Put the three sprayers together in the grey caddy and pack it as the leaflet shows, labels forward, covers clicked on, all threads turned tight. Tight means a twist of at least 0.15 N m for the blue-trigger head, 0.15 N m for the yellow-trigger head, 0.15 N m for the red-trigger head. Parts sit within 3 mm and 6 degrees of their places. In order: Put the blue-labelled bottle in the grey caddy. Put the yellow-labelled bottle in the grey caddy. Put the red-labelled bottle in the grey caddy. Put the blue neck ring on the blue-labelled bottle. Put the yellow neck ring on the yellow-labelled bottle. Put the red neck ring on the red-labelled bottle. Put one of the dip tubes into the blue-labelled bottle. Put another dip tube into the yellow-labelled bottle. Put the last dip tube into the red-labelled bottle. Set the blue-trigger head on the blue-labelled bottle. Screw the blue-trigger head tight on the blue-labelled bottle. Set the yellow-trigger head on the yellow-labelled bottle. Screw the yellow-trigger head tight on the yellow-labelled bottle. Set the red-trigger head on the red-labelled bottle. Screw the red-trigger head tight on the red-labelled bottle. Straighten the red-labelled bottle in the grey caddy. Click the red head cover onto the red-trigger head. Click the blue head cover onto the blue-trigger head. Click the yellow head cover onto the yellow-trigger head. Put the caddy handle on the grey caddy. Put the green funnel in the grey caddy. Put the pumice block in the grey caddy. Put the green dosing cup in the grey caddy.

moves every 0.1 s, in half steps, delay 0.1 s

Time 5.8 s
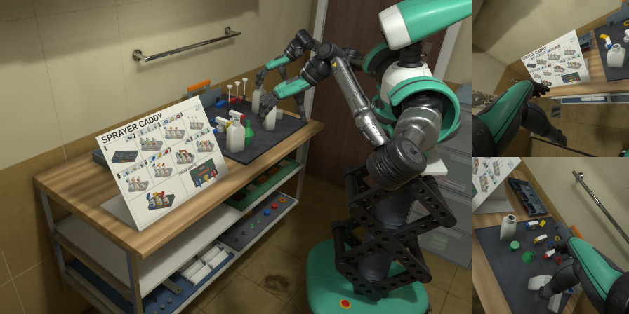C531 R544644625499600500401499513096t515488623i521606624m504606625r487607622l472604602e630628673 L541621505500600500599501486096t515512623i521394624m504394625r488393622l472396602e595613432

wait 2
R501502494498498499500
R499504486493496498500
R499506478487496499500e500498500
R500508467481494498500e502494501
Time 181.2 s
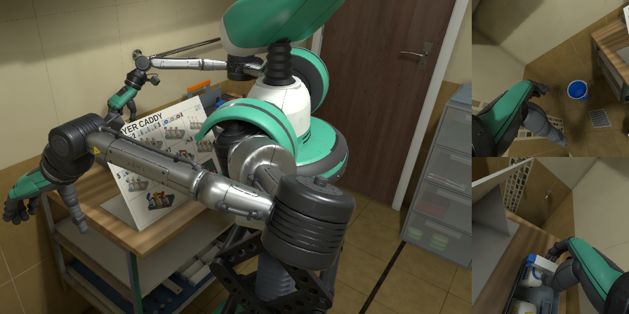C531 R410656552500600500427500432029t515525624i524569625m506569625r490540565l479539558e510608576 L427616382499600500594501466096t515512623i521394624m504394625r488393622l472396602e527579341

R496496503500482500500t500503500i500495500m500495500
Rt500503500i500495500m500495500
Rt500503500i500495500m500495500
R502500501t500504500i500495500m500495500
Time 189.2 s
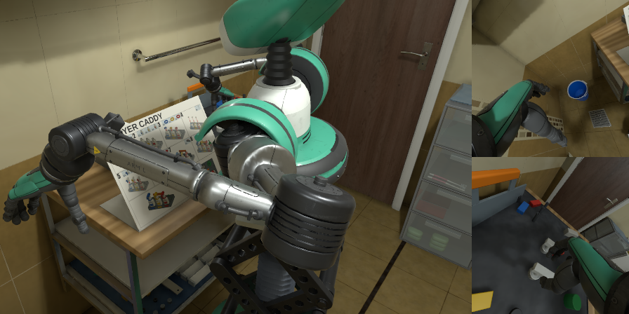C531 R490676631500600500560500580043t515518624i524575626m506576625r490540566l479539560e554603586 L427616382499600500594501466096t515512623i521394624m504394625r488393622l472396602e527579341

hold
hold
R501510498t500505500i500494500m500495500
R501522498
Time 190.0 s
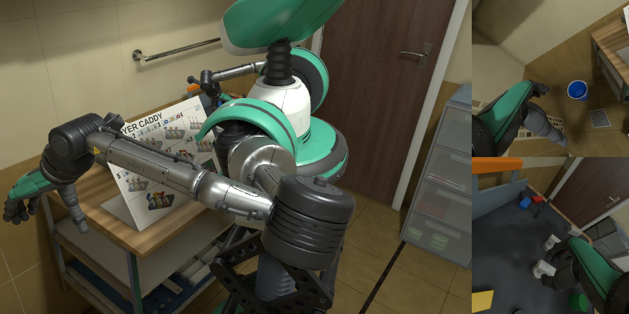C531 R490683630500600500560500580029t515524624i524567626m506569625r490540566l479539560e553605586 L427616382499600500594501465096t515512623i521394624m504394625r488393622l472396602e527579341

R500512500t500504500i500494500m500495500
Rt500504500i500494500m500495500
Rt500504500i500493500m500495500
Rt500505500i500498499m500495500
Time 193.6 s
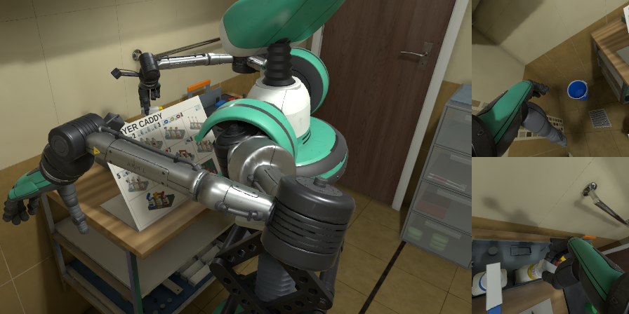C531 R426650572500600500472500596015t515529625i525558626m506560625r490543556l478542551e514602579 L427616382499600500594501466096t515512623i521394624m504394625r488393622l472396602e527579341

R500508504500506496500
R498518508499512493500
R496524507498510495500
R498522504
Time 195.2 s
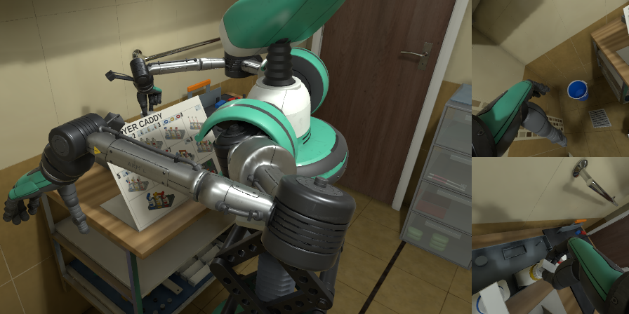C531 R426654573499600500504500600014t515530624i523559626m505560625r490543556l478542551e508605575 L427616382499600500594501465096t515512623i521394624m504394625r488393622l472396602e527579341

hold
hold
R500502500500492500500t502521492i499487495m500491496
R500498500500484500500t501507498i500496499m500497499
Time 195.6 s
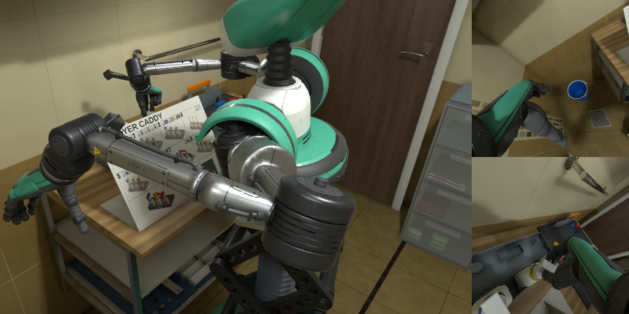C531 R426654573500600500513500599014t515530624i523559626m505560625r490543556l478542551e504605573 L427616382499600500594501465096t515512623i521394624m504394625r488393622l472396602e527579341

R500492500500480500500t500499500i499500500m500501500
R500484500500478500500t500499500i499502500
R500470500500474500500t500499500i499502500m500502500e519478515
R500462500498468499500t500499500i500502500m500503500
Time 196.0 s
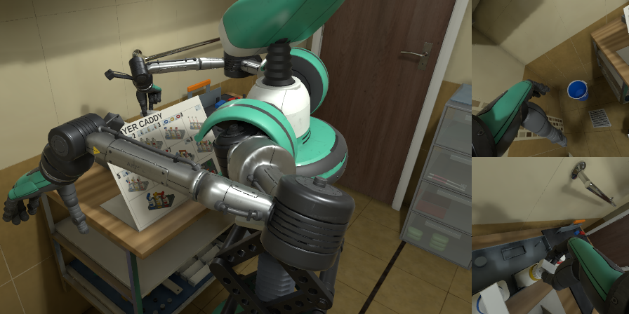C531 R425652573500600500498500600019t515528624i523561626m505561625r490543556l478542551e507605575 L427616382499600500594501466096t515512623i521394624m504394625r488393622l472396602e527579341

R500472500498454499500t500495500i500507499m500506500r500499501l500499501
R500490500497438501500t500494500i500510499m500507500r500499502l500500503
R502500501497416501500t500496500i501508499m501506500r500498506l500499504
R502500501497396501500t500499500r500499504l501498506e586496534
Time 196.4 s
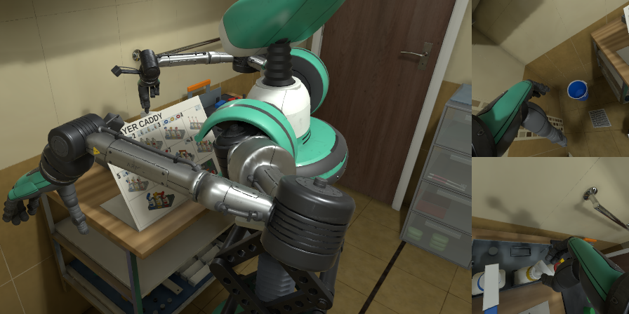C531 R425648573500600500461500592031t515523624i523569626m505568625r490542557l478542553e514601579 L427616381499600500594501466096t515512623i521394624m504394625r488393622l472396602e527579341

R502500501497386501500i501500500r500499507
R502500501497386501500l500499502
R501502498497392501500r500499503l500500502
R500498500496400503500r500500502
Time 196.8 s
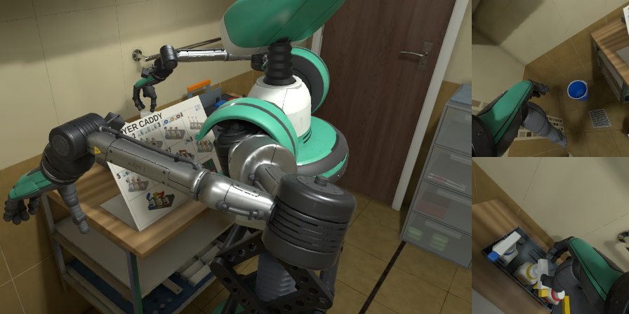C531 R426648573501600500407501536033t515523624i524570625m506570625r490540565l478540558e530601585 L427616382499600500594501466096t515512623i521394624m504394625r488393622l472396602e527579341

R499500502496402503500r500500501e508500502
R499500502496404503500
R499498502497402501500l501499501
R500500500497396501500
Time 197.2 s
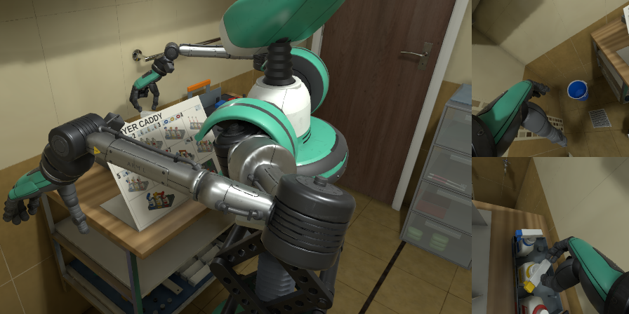C531 R426648573500600501405501468033t515523624i524570625m506570625r490540566l478540559e533602585 L427616382499600500594501465096t515512623i521394624m504394625r488393622l472396602e527579341

R498500499496392500500
R498500499496388500500
R499498497497390501500
R499498497498406499500e394484440
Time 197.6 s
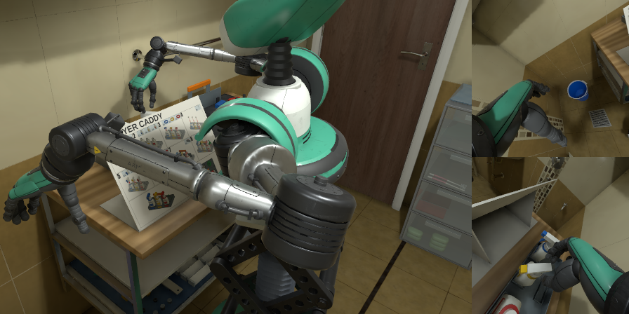C531 R426648574500600500456500410033t515523624i524570625m506570625r490540566l479539560e517605580 L427616382499600500594501466096t515512623i521394624m504394625r488393622l472396602e527579341

R501498498499428497500
R503496499501460498500
hold
R502500501
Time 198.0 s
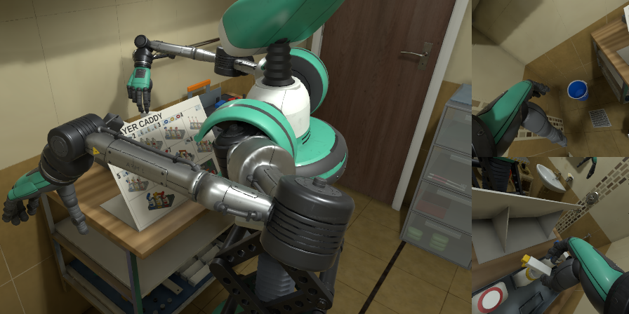C531 R425648573499600499497499400033t515523624i524570625m506570625r490540566l479539560e500602570 L427616381499600500594501466096t515512623i521394624m504394625r488393622l472396602e527579341

hold
R500504500500498500500t500503500i500496500m500497500
R500518500500494500500t500505500i500495500m500496500
R501532498501492498500i500495500m500496500
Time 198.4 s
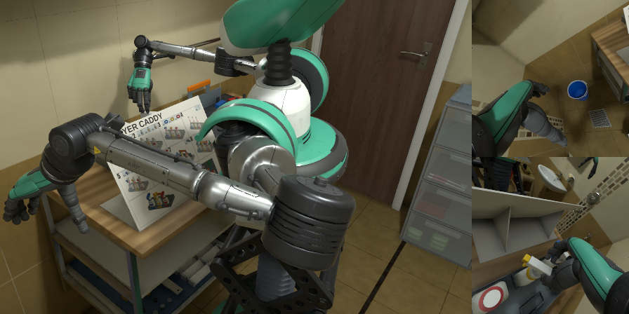C531 R426648573499600500498500400030t515524624i524568625m506569625r490540566l479539560e500602569 L427616382499600500594501466096t515512623i521394624m504394625r488393622l472396602e527579341

R503532499t500504500i500495500m500496500
R500522500500502500500t500504500i500495500m500496500
R502512501500524500500t499504500i500494500m500496500
R500506500502550501500t499504500i500496500m500496500
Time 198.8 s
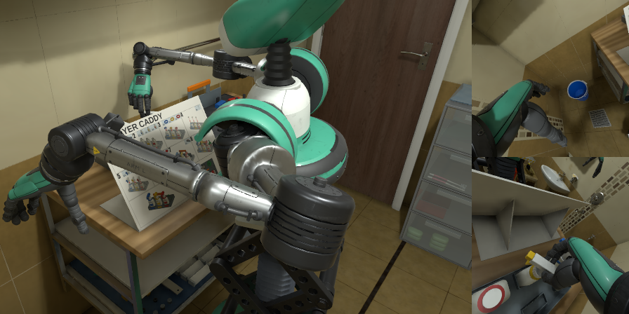C531 R426654573500600500498500400019t516529624i524563626m506564625r490540566l479539560e498605568 L427616382499600500594501466096t515512623i521394624m504394625r488393622l472396602e527579341

R502502501502580501500t500499500i499500500m500498500e600510564
R504504502502604501500t502511497i499495498m500495498r500500499l500500499
R504504502500614500500t504522492i498490496m500491495r500500497l500500497
R502504501499612502500t504529489i498486495m499487494l501500497
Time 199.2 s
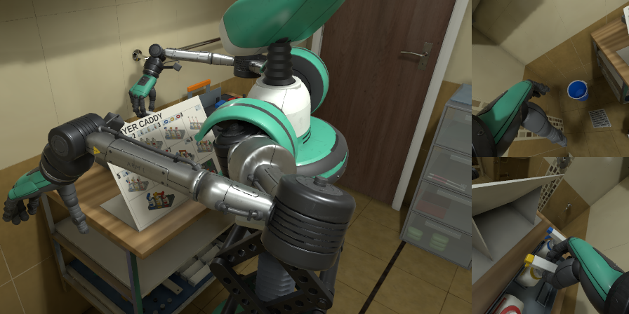C531 R426655573501600501441501419016t514530624i524560625m506562625r490540566l479539559e516607579 L427616382499600500594501465096t515512623i521394624m504394625r488393622l472396602e527579341

R501504498501604503500r500500497e579480526
R501502498502598501500i497486495r500500497l501501497
R501502498502594501500
R500504500501592503500r500500497l500500498
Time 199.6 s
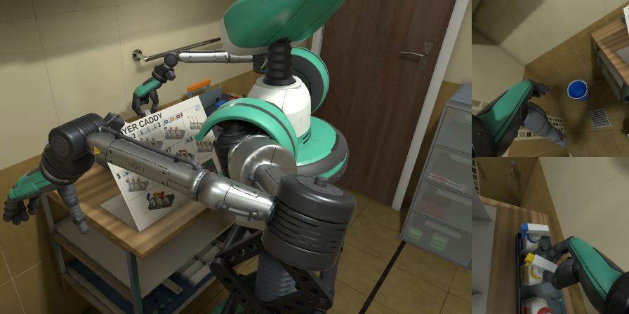C531 R426655573501600500402501479015t514531624i523560625m506562625r490540562l479539556e532604585 L427616381499600500594501466096t515512623i521394624m504394625r488393622l472396602e527579341

R500502500502594501500r500500497l500500498
R499502502503602499500e476514494
R499502502503610499500r500501497l500501498
R500502500504614500500
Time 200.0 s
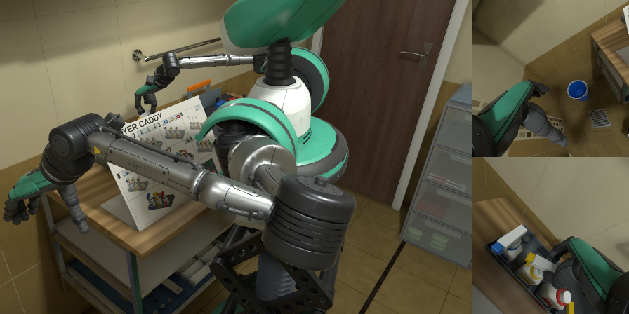C531 R426655573500600499412501547015t514532624i523560625m506562625r490540559l479540553e532604585 L427616382499600500594501465096t515512623i521394624m504394625r488393622l472396602e527579341

R500502500504616500500e414506471
R500502500503616499500r499501499l500501499e405498462
R500500500504610497500
R500500500504590497500
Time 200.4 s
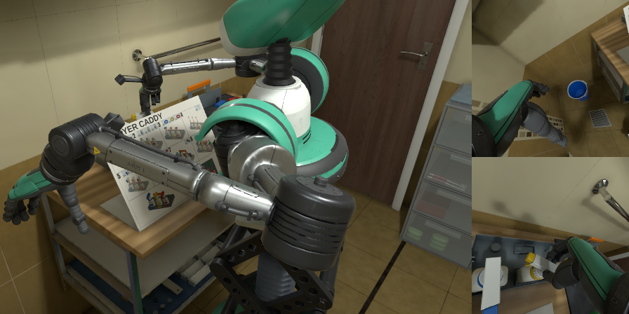C531 R426655573499600499475501597015t514532624i523560625m506562625r490541557l478541552e516606580 L427616381499600500594501466096t515512623i521394624m504394625r488393622l472396602e527579341

R501500498504564497500r500502499l500501499
R503500499501534498500
hold
hold
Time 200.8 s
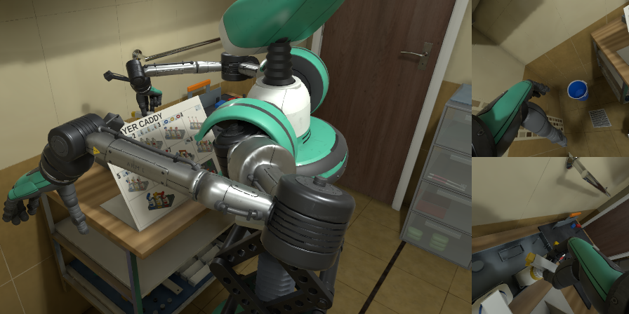C531 R426655573499600500513500599015t514532624i523560625m506562625r490543556l478542551e505607573 L427616381499600500594501466096t515512623i521394624m504394625r488393622l472396602e527579341

hold
R500498500501492498500t503519493i499490496m500491496
R500494500501484498500t501506499i500497499m500497499
R500488500500482500500t500499500i500501500m500501500e512486511
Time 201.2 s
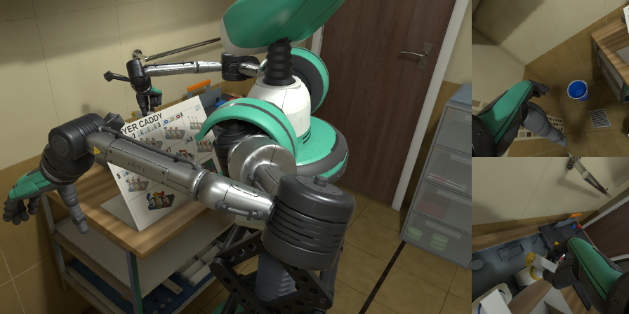C531 R426655573500600500510500600015t515531624i523560625m506562625r490543556l478542551e505607573 L427616382499600500594501466096t515512623i521394624m504394625r488393622l472396602e527579341

R500482500499480502500t499499500m500501500
R500470500500476500500t500499500i499502500m500502500
R499462502500468500500t500498500i500502500m500503500
R500472500498454499500t500494500i500507500m500506500r500499502l500499501
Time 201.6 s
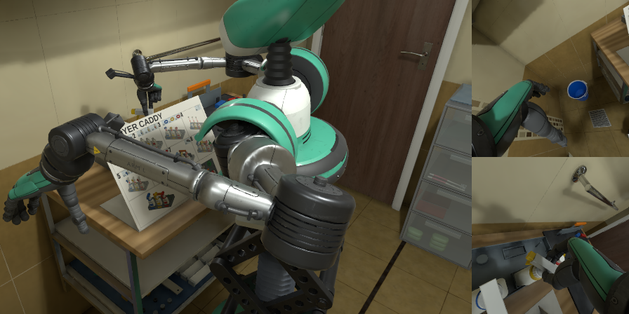C531 R426650573500600500493500600020t515529624i523563626m506564625r490543556l478542551e508605576 L427616382499600500594501465096t515512623i521394624m504394625r488393622l472396602e527579341

R500490500498438499500t500494500i501508500r500498504l500499503
R502500501497416501500i501506500m500504500r500497505l501498506
R502502501497396501500r500499506l501499504e583490535
R502502501497386501500
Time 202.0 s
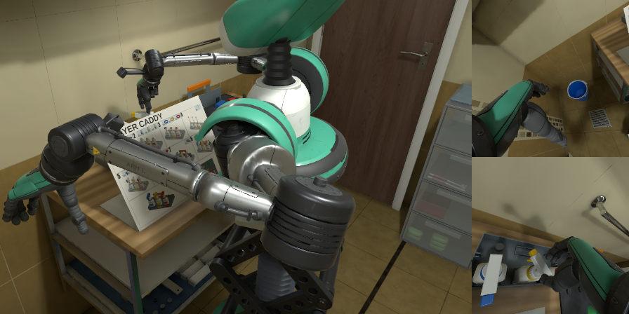C531 R426648573501600500445500584032t515523624i523571626m506570625r490541560l478540555e518603581 L427616381499600500594501465096t515512623i521394624m504394625r488393622l472396602e527579341

R501500498497386501500r500501503l500500502
R500498500496392503500r500500502
R500498500496400503500r500500502
R499498502497404501500l500500502
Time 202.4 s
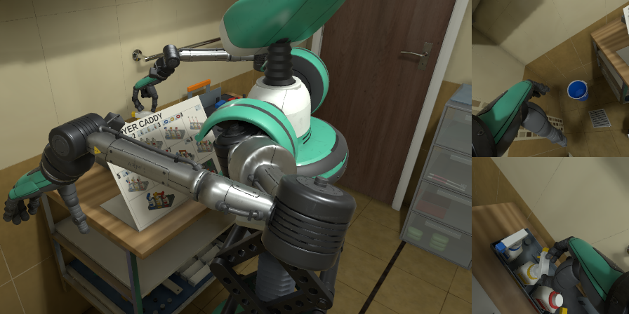C531 R426648573501600501402501519033t514523624i524571626m506570625r490541564l478540557e533602585 L427616382499600500594501466096t515512623i521394624m504394625r488393622l472396602e527579341

R499500502497404501500r500499501
R500500500496402500500
R500500500496396500500l501499501e445508485
R498500499496390500500
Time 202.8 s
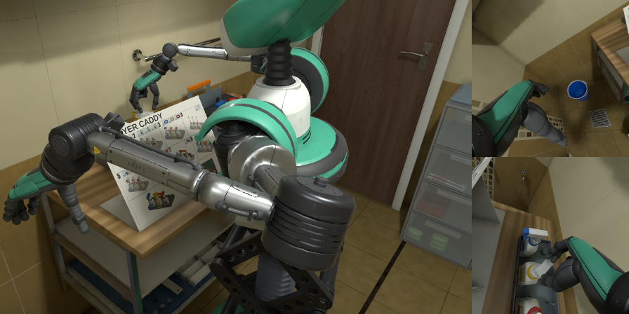C531 R426648573501600501413501451033t514523624i524571626m506570625r490540566l478540559e531604585 L427616382499600500594501466096t515512623i521394624m504394625r488393622l472396602e527579341

R498498499497388501500
R499500497497390501500
R499498497498406499500
R501498498498428499500
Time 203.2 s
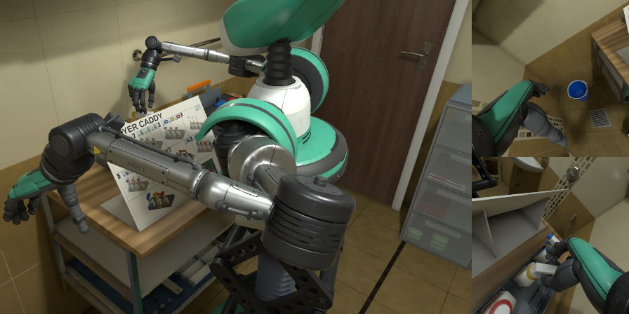C531 R426648573499600500473500404033t514523624i524571626m506570625r490540566l479539560e512605577 L427616382499600500594501466096t515512623i521394624m504394625r488393622l472396602e527579341

R503498499499460497500
hold
hold
hold
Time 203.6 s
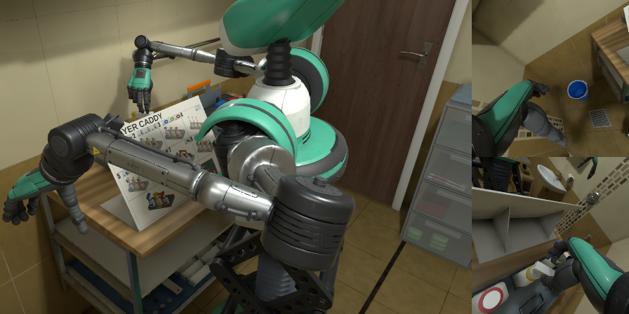C531 R426648573500600499497499400033t514523624i524571626m506570625r490540566l479539560e500604570 L427616381499600500594501466096t515512623i521394624m504394625r488393622l472396602e527579341

hold
hold
R498500499
R498502499
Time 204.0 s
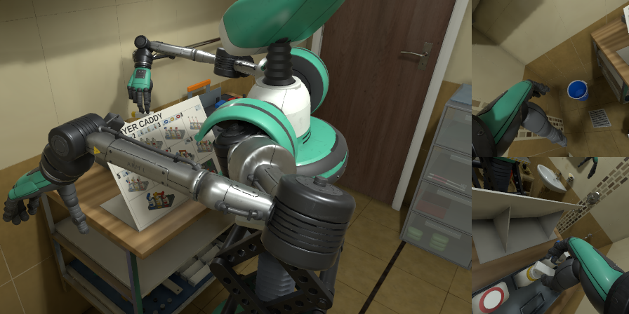C531 R426648573500600500497500400033t514523624i524571626m506570625r490540566l479539560e500604569 L427616382499600500594501466096t515512623i521394624m504394625r488393622l472396602e527579341

hold
hold
hold
R502516501500496500500t501504500i500496500m500497500
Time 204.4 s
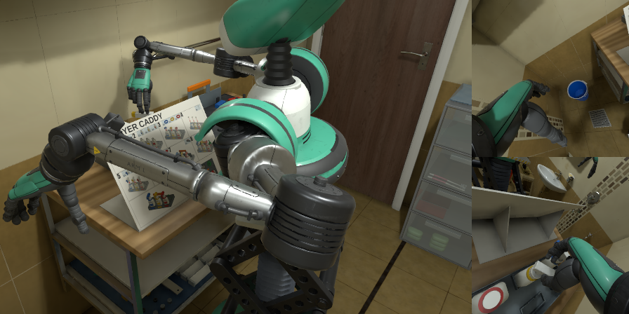C531 R426648573500600500497500400033t514523624i524571626m506570625r490540566l479539560e500604569 L427616382499600500594501466096t515512623i521394624m504394625r488393622l472396602e527579341

R501530503500492500500t501505500i500494500m500495500
R501532503t500505500i500494500
R500524500502500501500t500504500i500494500m501495500
R500514500502522501500t500504500i500494500m501495500e530506525
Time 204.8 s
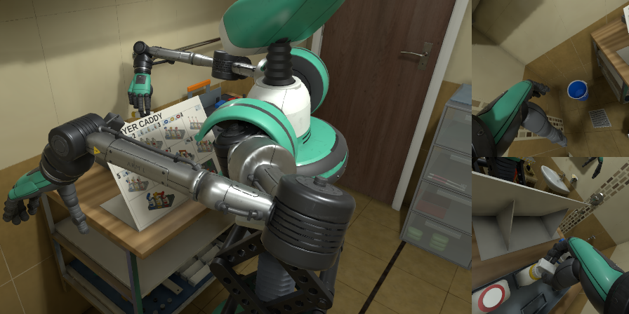C531 R426654573500600500500500400023t515528624i524565626m506566625r490540566l479539560e498605568 L427616382499600500594501465096t515512623i521394624m504394625r488393622l472396602e527579341

R500506500500548500500t500504500i500494500m500495500e560508545
R502502501500578500500t500499500i500493499m500498500
R502504501502600501500t501510497i499495498m499496498l500500499
R504504502502612501500t503521493i498492497m499491496r500500497l500500497
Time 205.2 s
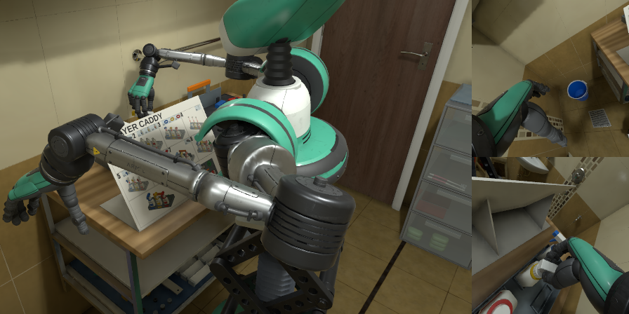C531 R425655573501600501460501408018t514528625i524559626m507563626r490540566l479539560e509607575 L427616381499600500594501465096t515512623i521394624m504394625r488393622l472396602e527579341

R502502501502614501500t505530488i498490495m499487494l501500497e603488540
R501502498501606503500i498488495r500500497
R499502497501598503500t504528489i498487495m500487494r500500497l501501498
R500502500501594503500t504527490l500500498
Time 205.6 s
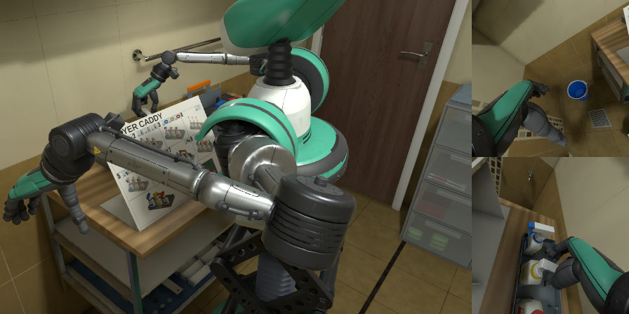C531 R426655573501600501407501462015t515531624i524560625m506562625r490540563l479539557e529606584 L427616381499600500594501466096t515512623i521394624m504394625r488393622l472396602e527579341

R500502500501592503500m499486494r500500497l500500498
R500502500502592501500r500500497l500500498
R500502500503600499500
R499502502503610499500r500501498l500501498
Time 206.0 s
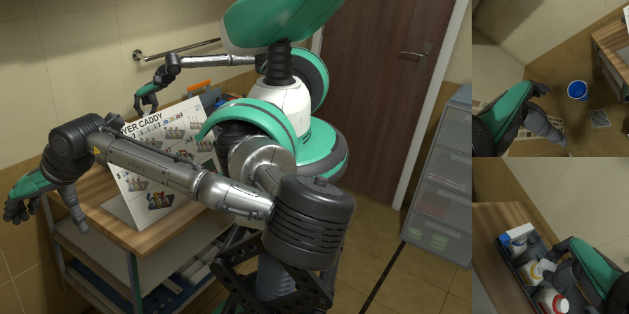C531 R426656573500600500404500528015t515531624i524560625m506562625r490540559l479540554e534604585 L427616382499600500594501465096t515512623i521394624m504394625r488393622l472396602e527579341

R499500502503614499500
R500500500503614499500e416506472
R498500499504614500500r500501499l500501499
R498500499505610498500
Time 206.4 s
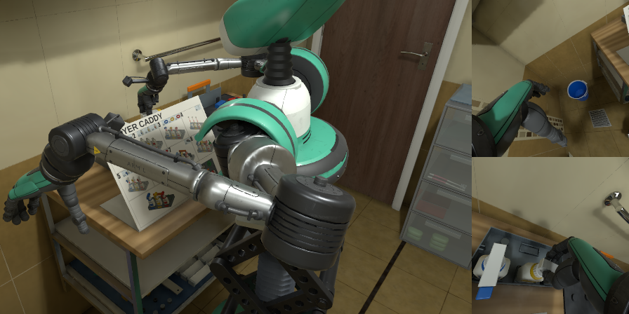C531 R426656573499600499454501589015t515531624i524560625m506562625r490540558l479541552e522606582 L427616382499600500594501465096t515512623i521394624m504394625r488393622l472396602e527579341

R501500498504592497500
R501500498501568498500i497486495r499501499l500501499e444504464
R500500500501538498500
hold
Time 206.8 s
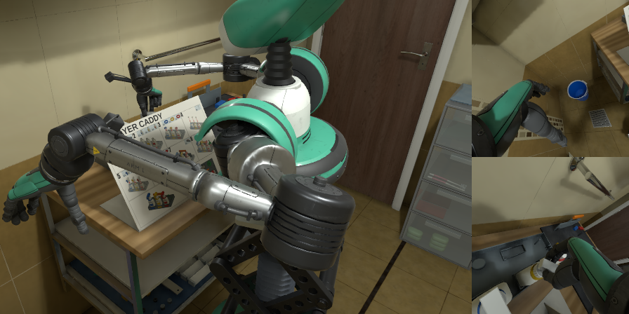C531 R426656573499600500511500599015t515531624i524560625m506562625r490542557l478542551e506608574 L427616381499600500594501466096t515512623i521394624m504394625r488393622l472396602e527579341

R502500501r500502499
hold
Rt503520493i498489496m500489495r500501500
R500496500500492500500t501507498i499496499m500496499r500499500
